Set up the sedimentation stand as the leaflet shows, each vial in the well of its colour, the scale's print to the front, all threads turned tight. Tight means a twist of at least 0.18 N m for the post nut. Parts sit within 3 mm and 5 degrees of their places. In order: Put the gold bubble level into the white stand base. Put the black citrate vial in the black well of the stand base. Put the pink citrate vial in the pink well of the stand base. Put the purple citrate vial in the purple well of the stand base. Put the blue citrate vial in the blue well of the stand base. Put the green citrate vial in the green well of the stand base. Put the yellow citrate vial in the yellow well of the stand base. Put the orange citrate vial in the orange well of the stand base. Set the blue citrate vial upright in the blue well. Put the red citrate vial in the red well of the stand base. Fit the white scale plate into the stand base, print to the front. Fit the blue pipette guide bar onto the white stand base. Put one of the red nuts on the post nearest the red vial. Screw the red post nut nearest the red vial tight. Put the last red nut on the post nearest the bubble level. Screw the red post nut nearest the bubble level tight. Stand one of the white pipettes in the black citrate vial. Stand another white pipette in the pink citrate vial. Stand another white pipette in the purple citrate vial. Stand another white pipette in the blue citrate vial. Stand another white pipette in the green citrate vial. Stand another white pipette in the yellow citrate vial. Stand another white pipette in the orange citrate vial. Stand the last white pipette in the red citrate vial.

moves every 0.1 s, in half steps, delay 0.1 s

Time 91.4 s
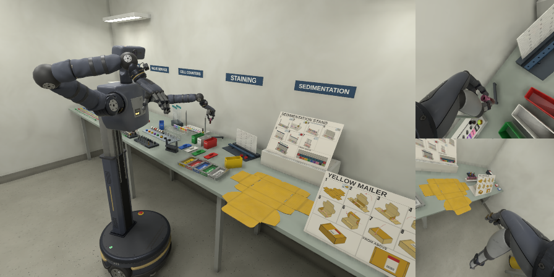C521 R447561498500600500596500473096t515488623i521606624m504606625r487607622l472604602e348527479 L506641742500600500410500456004t515468624i516443625m507455563r490458556l478458551e404598733

B500500511
R498500496 L502498496502502500500
hold
hold
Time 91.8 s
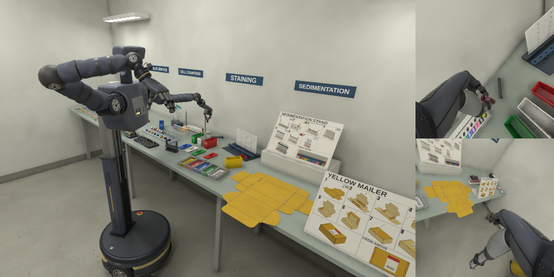C521 R449561499500600500597500475096t515488623i521606624m504606625r487607622l472604602e350528479 L504641744500600500410500455004t515468624i516443625m507455563r490458556l478458551e401598733

hold
hold
L489496511
L474494524
L453498542
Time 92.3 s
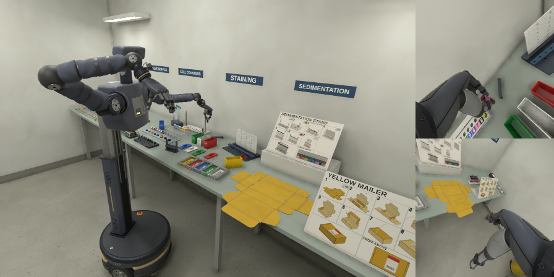C521 R449561499500600500597500475096t515488623i521606624m504606625r487607622l472604602e350528479 L503640746500600501410500456004t515468624i516443625m507455563r490458556l478458551e399600733

L439504557
L432516570500494500500
L434526576500486500500e455518488
L440538577500480500500
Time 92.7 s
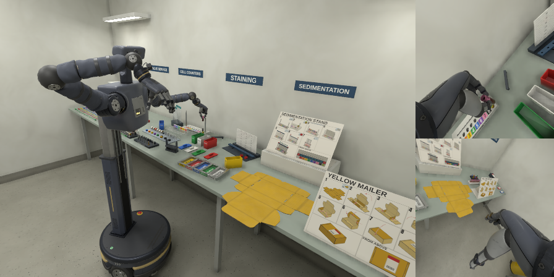C521 R449561499500600500597500475096t515488623i521606624m504606625r487607622l472604602e350528479 L490642759500600500412501453004t515468624i516443625m507455563r490458556l478458551e389605730

L450548576500474500500
L466562577500472502500
L484568576500472500500
L506574572500474500500
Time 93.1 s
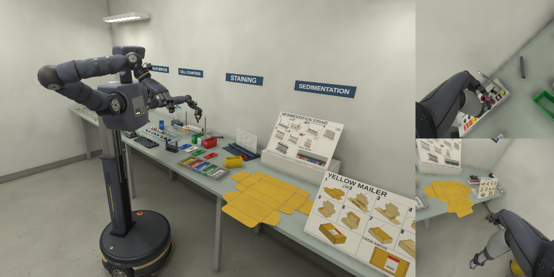C521 R449561499500600500597500475096t515488623i521606624m504606625r487607622l472604602e350528479 L480654775500600500422500437004t515468624i516443625m507455563r490458556l478458551e388608728

L524574566500478500500
L537564555502488500500
L538552543
L526540528
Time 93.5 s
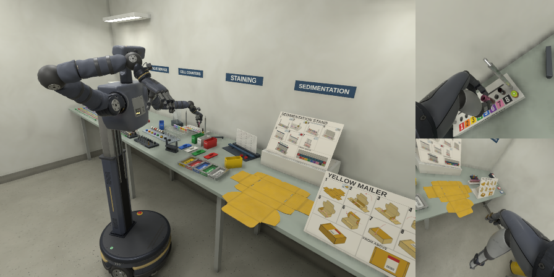C521 R449561499500600500597500475096t515488623i521606624m504606625r487607622l472604602e350528479 L485669788500600499431499428004t515468624i516443625m507455563r490458556l478458551e403609728

L513528513
L504516504
L502506500
hold
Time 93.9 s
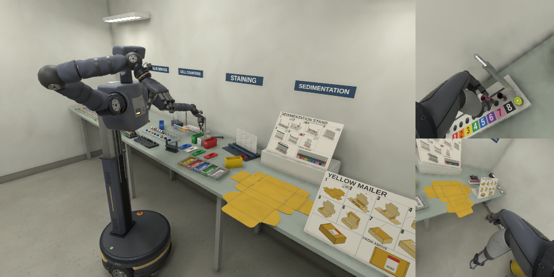C521 R449561499500600500597500475096t515488623i521606624m504606625r487607622l472604602e350528479 L487674791500600500431500428004t515468624i516443625m507455563r490458556l478458551e407610727

hold
hold
L500500500
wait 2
L500506496500498498500
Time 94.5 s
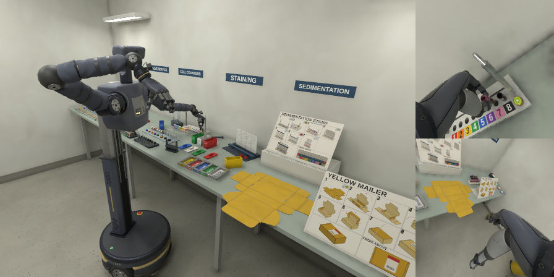C521 R449561499500600500597500475096t515488623i521606624m504606625r487607622l472604602e350527479 L488675791500600500431500428004t515468624i516443625m507455563r490458556l478458551e407610727

L499514494498498498500
L497520494
L500522498
L500522498
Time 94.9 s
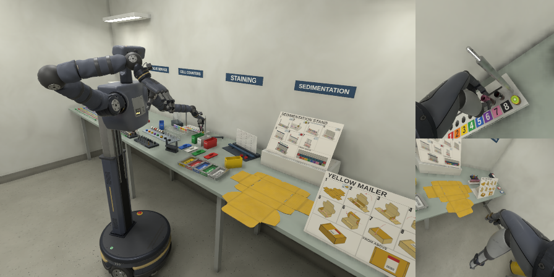C521 R449561499500600500597500475096t515488623i521606624m504606625r487607622l472604602e350527479 L487678790501600499431500427004t515468624i516443625m507455563r490458556l478458551e408612726

L500518500
L500512500
hold
Lt502488497i502509497r500499500
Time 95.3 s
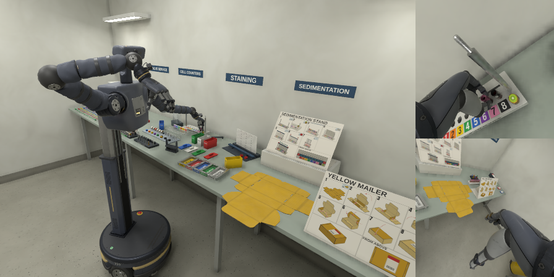C521 R449561499500600500597500475096t515488623i521606624m504606625r487607622l472604602e350527479 L488681790501600499431500427004t515468624i516444625m507455563r490458556l478458551e409613726

hold
hold
hold
Lt500494498i500505498
Lt500501500i499500500
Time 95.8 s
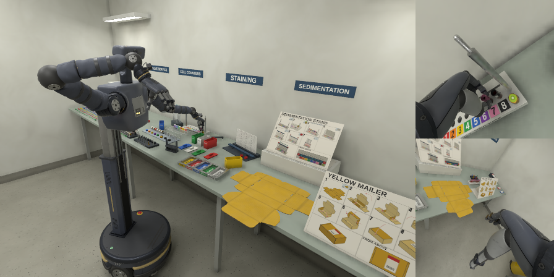C521 R449561499500600500597500475096t515488623i521606624m504606625r487607622l472604602e350527479 L487681790501600499431500427004t516468624i517443626m507455563r490457556l478458551e409613726

Lt500502500i500499500
Lt500502500i500497500
Lt500503500i500496500
Lt500506500i499492500m500500502r500501502l500501501
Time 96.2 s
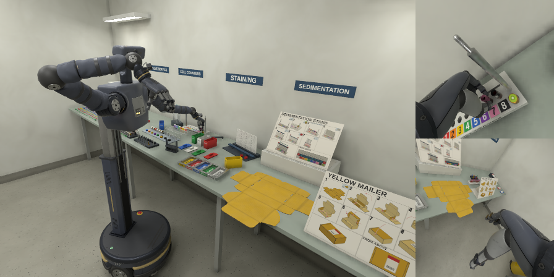C521 R449561499500600500597500475096t515488623i521606624m504606625r487607622l472604602e350528479 L488681790501600499431500427008t516471624i516441626m507455563r490457556l478458551e409613726

L500498500t500504500i499493500m500503504r500503503l501503503
Lt500501500m500501505r500502506l500501504
Lm500502505r500501504l500501503
Lm500500507l501501505
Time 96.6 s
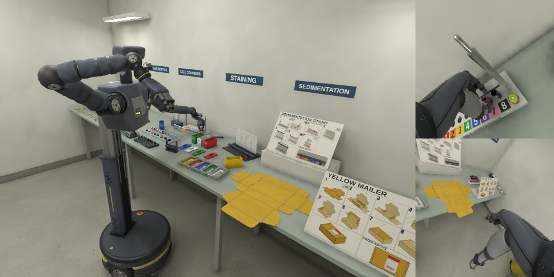C521 R449561499500600500597500475096t515488623i521606624m504606625r487607622l472604602e350527479 L488681790501600499431500427015t515475624i515433626m507457566r490460560l478460553e409613726

Lr500500502
Lr500500502l501500504
L500490500m499499502r500500502l500500502
L500476500r500500502
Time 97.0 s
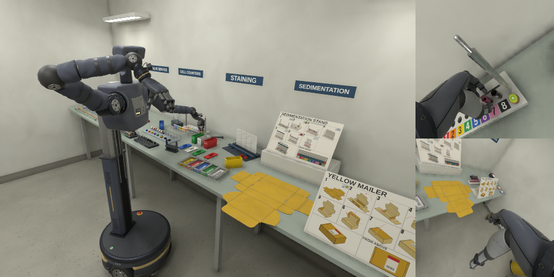C521 R449561499500600500597500475096t515488623i521606624m504606625r487607622l472604602e350527479 L488681790501600499431500427014t515474624i515433626m507457573r490460564l479461559e409613726

L498466496r500500502
L495466492e473484512
L488466475
L480464452500502500500
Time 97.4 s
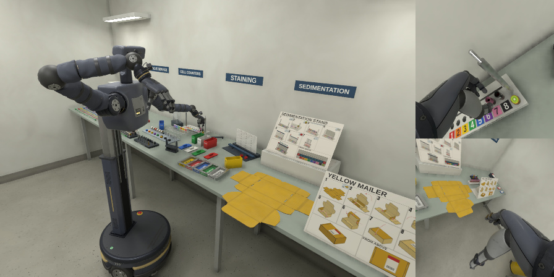C521 R449561499500600500597500475096t515488623i521606624m504606625r487607622l472604602e350528479 L487674789501600499431500427015t515474624i515433626m506456574r490460566l479461560e403610728

L474460430500506500500
L473456416500512500500
L482454407500518500500
L500454404500522502500
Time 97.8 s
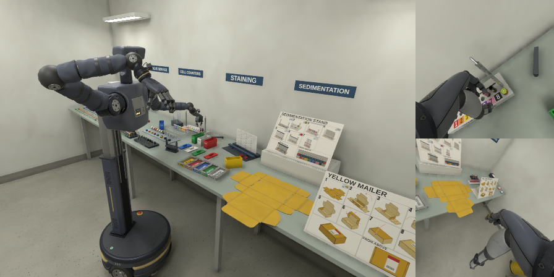C521 R449561499500600500597500475096t515488623i521606624m504606625r487607622l472604602e350528479 L482665773501600500427501432015t515474624i515433626m506456574r490460566l479461560e387611727

L518456408500522502500
L533460413498520502500e505486508
L534468429498514500500e515486509
L528476449498508500500
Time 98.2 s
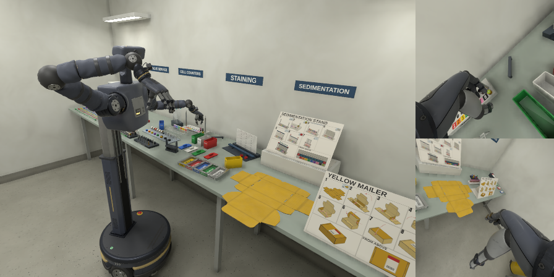C521 R449561499500600500597500475096t515488623i521606624m504606625r487607622l472604602e350528479 L486656754500600500418501443015t516474624i515433626m506456574r490460566l479461560e386609728

L516486471
hold
L502498498
hold
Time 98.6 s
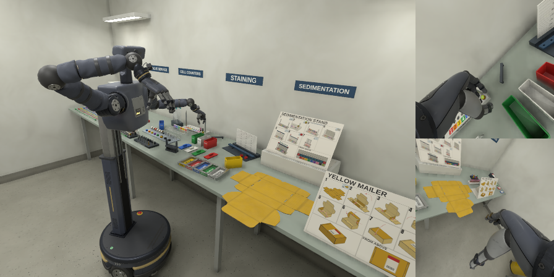C521 R449561499500600500597500475096t515488623i521606624m504606625r487607622l472604602e350528479 L489653749500600500417500445015t516474624i515433626m506456574r490460566l479461560e388608728

L500500500
B500500497
B500500487
B500500473
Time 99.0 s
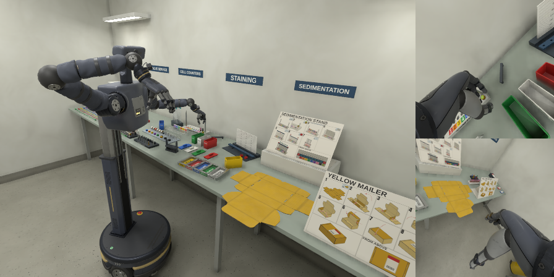C521 R448561499500600500597500475096t515488623i521606624m504606625r487607622l472604602e348528479 L490653748500600499416500445015t515474624i515433626m506456574r490460566l479461560e389609728

R498500498 L502498498 B500500458
R498500496 B500500447
R498500496 L502498496 B500500438
L502500498500502500500 B500500431
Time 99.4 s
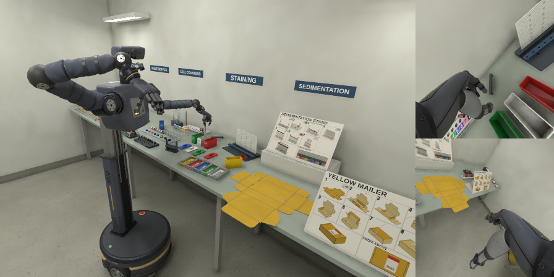C521 R433561489500600500593500462096t515488623i521606624m504606625r487607622l472604602e330528483 L508653731500600499410500457015t515474624i515433626m506456574r490460566l479461560e408609723

R498500500 B500500426
R498500500 L500500500 B500500425
B500500427
B500500432
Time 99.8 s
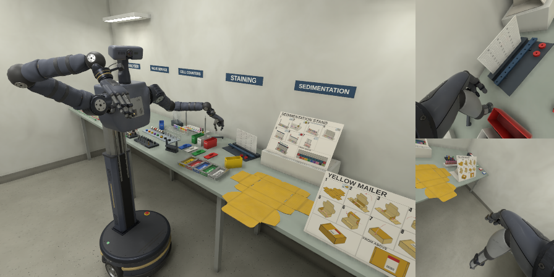C521 R406561477500600500582500443096t515488623i521606624m504606625r487607622l472604602e304528494 L532653697500600499402500478015t516474624i515433626m506456574r490460566l479461560e433608711

B500500439
B500500449
L500500502 B500500460
R502500502 L498500504 B500500474
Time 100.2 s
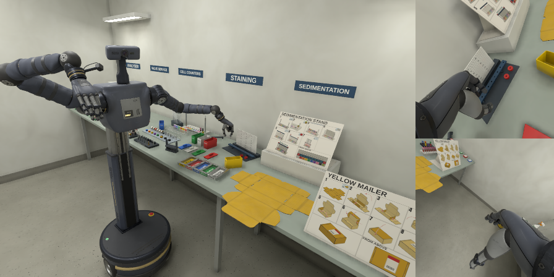C521 R383561472500600500571500429096t515488623i521606624m504606625r487607622l472604602e287528506 L545653667500600499400500496015t516474624i515433626m506456574r490460566l479461560e449608700

B500500488
R504500502 L498502504500498500500 B502500498
B506500501
L502500500500500500500 B512500501
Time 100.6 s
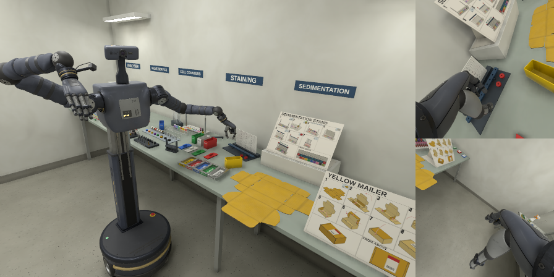C521 R379561472500600500568500427096t515488623i521606624m504606625r487607622l472604602e286528507 L547653661500600500400500498015t515474624i515433626m506456574r490460566l479461560e451609697

B518500501
R503502494 B523500501
B528500501
B533500500
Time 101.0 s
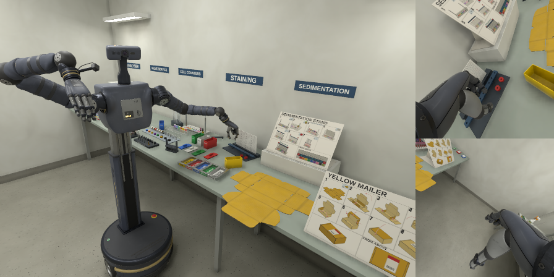C521 R385561465500600500569500427096t515488623i521606624m504606625r487607622l472604602e292528500 L553653655500600499400500498015t515474624i515433626m506456574r490460566l479461560e457609691

B537500500
B542500501
B547500501
B551500501
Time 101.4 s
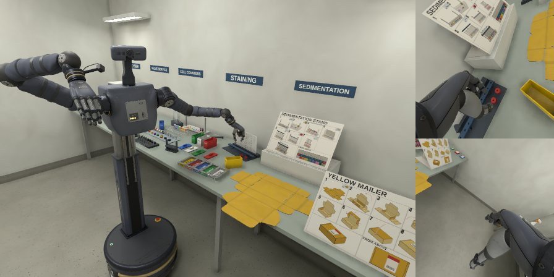C521 R397560454500600500569500427096t515488623i521606624m504606625r487607622l472604602e305528487 L564653644500600499400500498015t515474624i515433626m506456574r490460566l479461560e470609678

B555500501
B558500501
B562500501
B565500502
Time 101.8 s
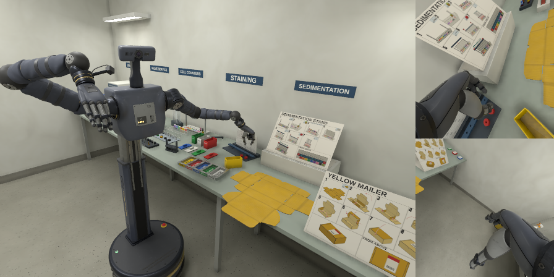C521 R414561436500600500569500427096t515488623i521606624m504606625r487607622l472604602e322528468 L581653626500600499400500498015t516474624i515433626m506456574r490460566l479461560e486609660

B567500502
B569500502
B572500501
B573500501
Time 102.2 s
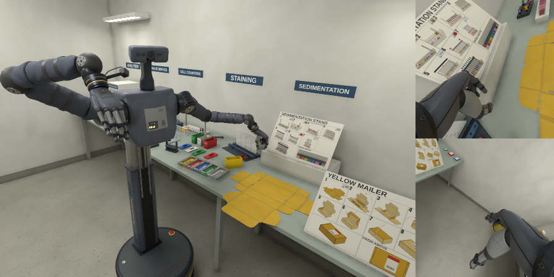C521 R435561415500600500569500428096t515488623i521606624m504606625r487607622l472604602e343528446 L601653606500600499400500497015t515474624i515433626m506456574r490460566l479461560e507609639

B574500501
B575500502
B576500502
B575500502
